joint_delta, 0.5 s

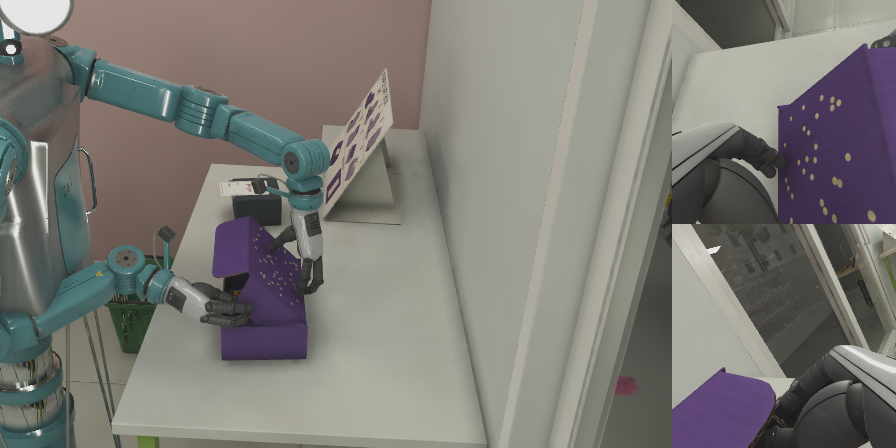R joints -8 1 -39 111 -78 -66 151, 435 -112 112, 92 22 -31, 24 -97 0, 0, tips 15 37 124, 21 52 125, 5 52 125. L joints 79 1 -77 54 73 -82 -1, 518 -2 126, -35 35 -87, -50 72 49, 91, tips 14 7 124, 19 -100 126, 4 -99 126. Torso joints 321. Base. Camera 442 -1317 933, 11 87 -47, 99 -10 5

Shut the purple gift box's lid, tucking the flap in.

R501500500500502501498523t500491500i500514500m500513500 L497499498498501498498499t502499500i502500500m500500500 B500500500
